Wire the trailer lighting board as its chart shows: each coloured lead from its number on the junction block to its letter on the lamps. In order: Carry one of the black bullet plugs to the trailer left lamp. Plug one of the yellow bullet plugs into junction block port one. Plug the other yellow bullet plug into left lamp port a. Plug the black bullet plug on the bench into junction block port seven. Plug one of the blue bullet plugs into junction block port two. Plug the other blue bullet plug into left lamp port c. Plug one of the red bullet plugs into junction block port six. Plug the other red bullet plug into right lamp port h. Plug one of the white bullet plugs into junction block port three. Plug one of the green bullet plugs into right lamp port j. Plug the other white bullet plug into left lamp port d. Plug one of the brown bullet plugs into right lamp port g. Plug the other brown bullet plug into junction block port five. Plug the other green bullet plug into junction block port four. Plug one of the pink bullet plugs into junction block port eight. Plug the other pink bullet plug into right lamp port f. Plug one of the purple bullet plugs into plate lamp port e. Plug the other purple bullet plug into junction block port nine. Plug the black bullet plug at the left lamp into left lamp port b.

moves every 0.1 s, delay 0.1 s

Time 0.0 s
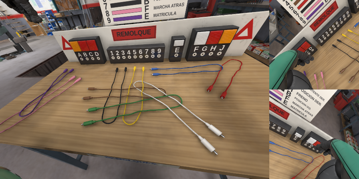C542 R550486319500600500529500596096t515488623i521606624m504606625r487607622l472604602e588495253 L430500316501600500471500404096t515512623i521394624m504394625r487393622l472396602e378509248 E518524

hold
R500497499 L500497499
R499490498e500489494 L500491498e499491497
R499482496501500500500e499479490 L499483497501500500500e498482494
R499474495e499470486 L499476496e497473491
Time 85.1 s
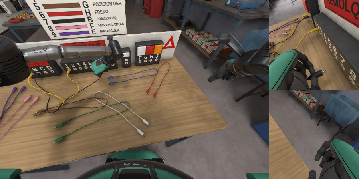C552 R588579329483597520576500564012t517527606i517567607m506543574r490540566l479539560e630532235 L451600363493594533598500520000t518464606i519443608m506455563r490457556l478458551e420534298 E500546

L497507512493499498500
L496510516490498498500
L495510517490498498500
L496507515492499498500
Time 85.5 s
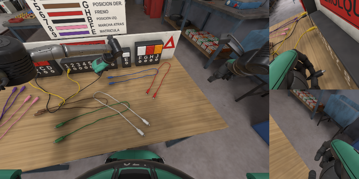C552 R588579329483597520576500564012t517527606i517567607m506543574r490540566l479539560e630532235 L450602367495596526598500521000t518464606i519443608m506455563r490457556l478458551e424535299 E500546

L497504511495500499500
L498501508
L499500506
L499499506
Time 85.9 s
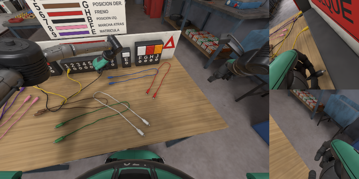C552 R588579329483597520576500564012t517527606i517567607m506543574r490540566l479539560e630532235 L449604372496598517598500522000t518464606i519443608m506455563r490457556l478458551e431537301 E500546

L499500506
L498500507
L499500507
L499499505
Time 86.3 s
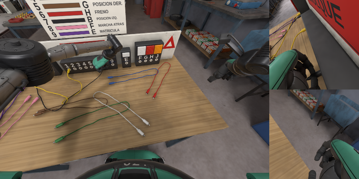C552 R588579329483597520576500564012t517527606i517567607m506543574r490540566l479539560e630532235 L448605374496598517598500522000t517464605i519443608m506455563r490457556l478458551e433538301 E500546

hold
hold
hold
L499499505
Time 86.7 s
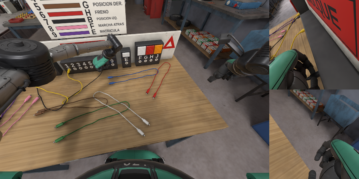C552 R588579329483597520576500564012t517527606i517567607m506543574r490540566l479539560e630532235 L448605375496598518598500522000t517464605i518443608m506455563r490457556l478458551e434538301 E500546

L499499507
L500500508
L501500509
L501500508
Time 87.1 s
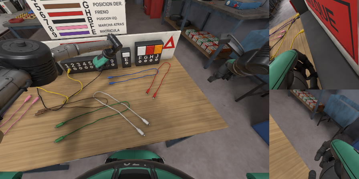C552 R588579329483596520576500564012t517527606i517567607m506543574r490540566l479539560e630532235 L448605377496598518598500522000t516464605i518443608m506455563r490457556l478458551e436539302 E500546

L500500506
L498500506t506482489
L496500506500500500500
L496500507
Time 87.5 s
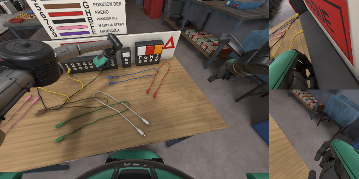C552 R588579329483596520576500564012t517527606i517567607m506543574r490540566l479539560e629532236 L448605377496598518597500522000t516464605i518443608m506455563r490457556l478458551e436539302 E500546

Lt504481488
L498500508
hold
hold
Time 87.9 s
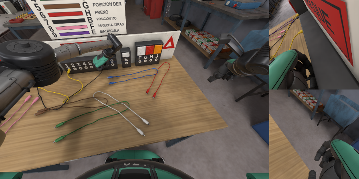C552 R588579329483596520576500564012t517527606i517567607m506543574r490540566l479539560e629532236 L448605378496598518597500523000t516464605i518443608m506455563r490457556l478458551e436539302 E500546

L499500507
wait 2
R488502506500495500500 L499500503
R474504510500490500500 L499500500t504486492i503516490
R457506515499483500500 L499500500t501495497i501506497
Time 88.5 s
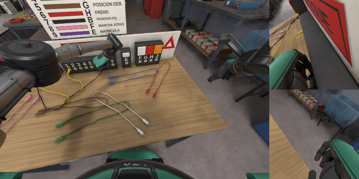C552 R587579330483596520575500566012t517527606i517567607m506543574r490540566l479539560e629532236 L448604378496598518597500523000t515464605i518443608m506455563r490457556l478458551e436539302 E500546

R447507518499479500500 Lt499500500i499500500
R440508519500476500500 L500499500t499501500i499499500
R439508519501476500500 L500496499t500502500i500499500
R439508518501476500500 L500491496t500502500i500499500
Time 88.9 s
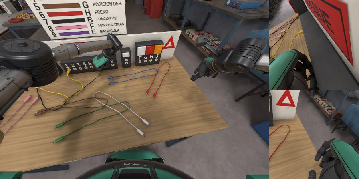C552 R564582336478597513551500586012t517527606i517567607m506543574r490540566l479539560e626534253 L448604376496598518597500522002t515465606i518441609m506455563r490457556l478458551e435538301 E500546

R439507518500477500500e481504544 L501484493t500504501i500497499
R439507518500477500500 L500480487500502500500t500503500i499496499m500501502r500501502l500501501
R439507518501477500500 L496478480500505500500t502501500i500497499m500501506r500502504
R442508517501478501500 L488476471501512500500t502504500i500495500r500501503l501502505
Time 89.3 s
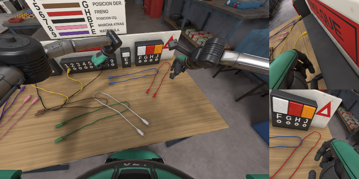C552 R543585342475597506526500597012t517527606i517567607m506543574r490540566l479539560e620536266 L448599374496598518598500522007t515469606i518439608m506455563r490457556l478459551e430535301 E500546

R444508517501480501500 L481475463501517499500m500500506r500501506l501501503
R444508517500480501500 L473475457501523499500i499497500m500500506r500501505
R441508517500479500500 L467477454501527499500r500500504l500500502
R440509518501479500500e459503534 L462479453501530500500m500500503r500500502
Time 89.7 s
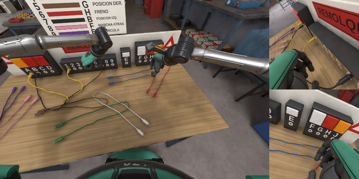C552 R517589349474597498493501600012t517527606i517567607m506543574r490540566l479539560e604539285 L440588358501598521600500495013t517473606i517434608m506456572r490460563l479460555e401525287 E500546

R439510518501480500500 L460482453501531499500r500500502
R439510518501481501500 L459484454501531499500m500500501l500500502
R439510518500482501500 L459485454501530498500
R440512518501483501500 L464488460501524499500r500500501
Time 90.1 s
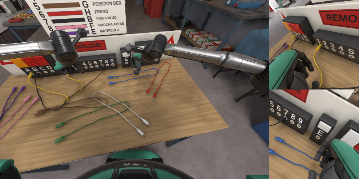C552 R496592355476597491469501595012t517527606i517567607m506543574r490540566l479539560e590540294 L427582342510597522591500459013t517473606i517433608m506456574r490460565l478461557e382525264 E500546

R440514518501485500500 L470491468501517499500l501500501
R448514516501490501500 L479494479500510499500l501500501
R459513514501495501500 L486496487
R474512510501498501500 L493498493500501500500
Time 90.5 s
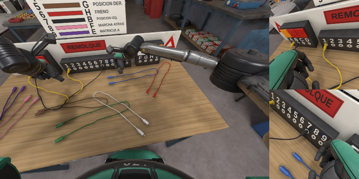C552 R473598361478597486450501586012t518527606i517567607m506543574r490540566l479539560e567544301 L415578329517597520577500436013t517473606i517433608m506456574r490460566l479461559e373532236 E500546

R485510506
R494506503
R499503501
hold
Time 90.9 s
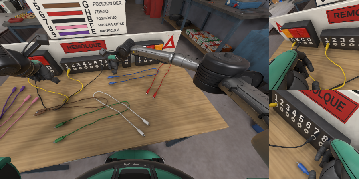C552 R465602364478597487448500585012t518527606i517567607m506543574r490540566l479539560e558546301 L413577327517597520577500436013t517473606i517433608m506456574r490460566l479461559e373533232 E500546

hold
hold
R497504497500495500500
R494509495500491500500
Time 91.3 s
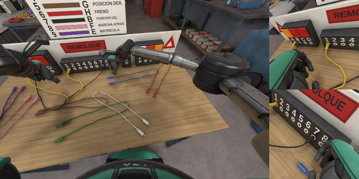C552 R465602364478597487448500585012t518527606i517567607m506543574r490540566l479539560e558546301 L413577327517597520577500436013t517473606i517433608m506456574r490460566l479461559e373533232 E500546

R493515494500490500500
R495518495500492500500
R497519496500495500500
R498518498
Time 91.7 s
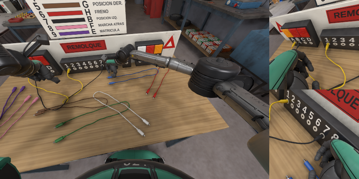C552 R462608362480597484438500578012t517527606i517567607m506543574r490540566l479539560e556549301 L413577327517597520577500436013t517473606i517433608m506456574r490460566l479461559e373533232 E500546

R500514499
R500510499
hold
hold
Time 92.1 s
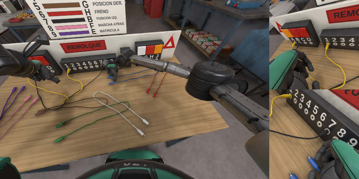C552 R462613361480597484437500578012t518527606i517567607m506543574r490540566l479539560e554553300 L413577327517597520577500436013t517473606i517433608m506456574r490460566l479461559e373533232 E500546

hold
hold
hold
R501499501
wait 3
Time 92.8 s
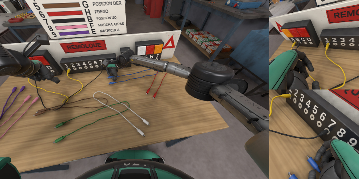C552 R462613361480597484437500578012t518527606i517567607m506543574r490540566l479539560e554552300 L413577327517597520577500436013t517473606i517433608m506456574r490460566l479461559e373533232 E500546

R500501500
R500502500
R500502499
R500501499
hold
